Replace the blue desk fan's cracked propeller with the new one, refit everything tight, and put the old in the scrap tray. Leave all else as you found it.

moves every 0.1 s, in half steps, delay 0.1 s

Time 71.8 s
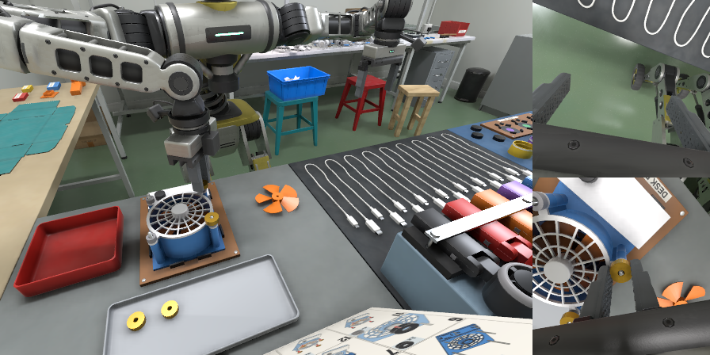C537 R467584356500600500515500599022e397511349 L580565441500600500412500453110e582530511

R498500501502384499500
R498500501503382501500e500498500
R498500501501382502500
R498500501501384502500
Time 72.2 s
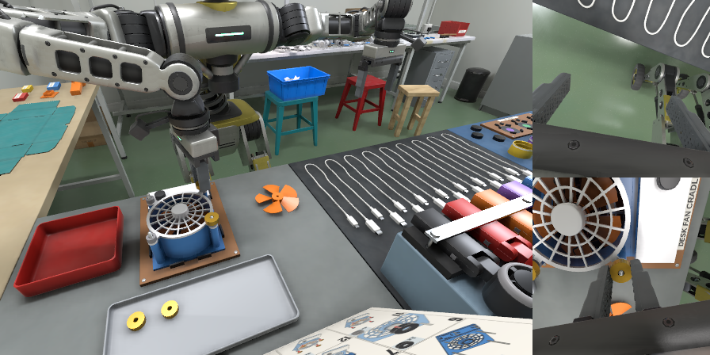C537 R467584356500600500435500576022e397512349 L580564441500600500412500453110e582530510

R498500501501384502500
R498500501501382502500e500496500
R498500501503382501500
R498500501501384502500
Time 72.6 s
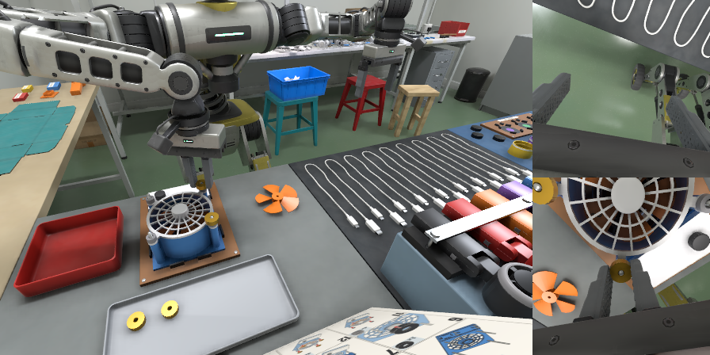C537 R467584356500600499401500489022e397512349 L580564441500600500412500453110e582530510

R498500501501384502500
R498500501501382502500e502500499
R500500500501390502500
R500500500501430502500
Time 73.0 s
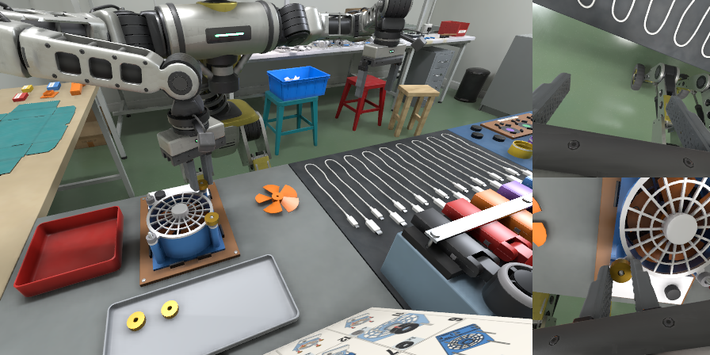C537 R467584356500600500443500418022e396513349 L580564441500600500412500453110e582530510

hold
R498500501500496500500
hold
hold
R500500500500512500514
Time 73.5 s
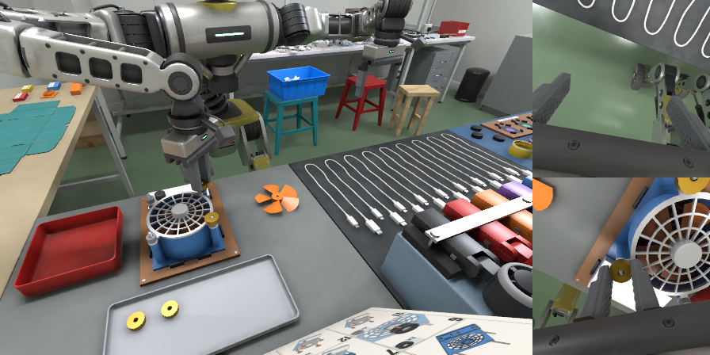C537 R467584356500600500461500408022e396513349 L580564441500600500412500453110e582530510

R500500500500530500509
R500500500500564500500e504496500
R500500500500598500500
R500500500500614500500
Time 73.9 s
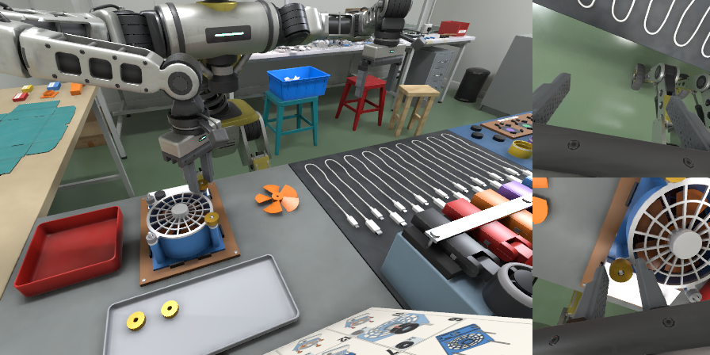C537 R466584356500600500440500420031e397513349 L580564441500600500412500453110e582530510

R500500500500616500500e503494501
R500500500498616501500
R500498500498616501500
R500500500500618500500
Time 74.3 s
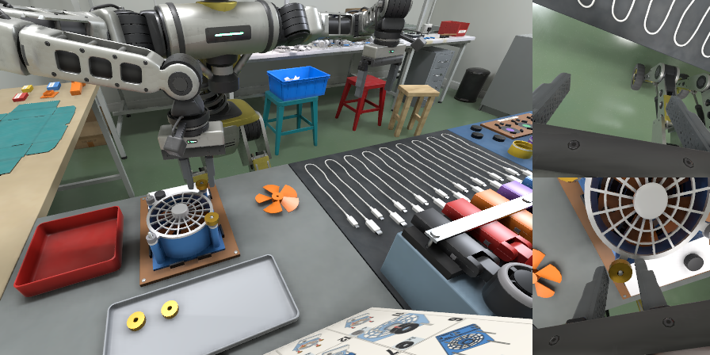C537 R466584356500600500400500491031e397512349 L580564441500600500412500453110e582530511

R500500500500618500500e498494501
R500500500498616501500
R500500500498616501500
R500500500499616498500
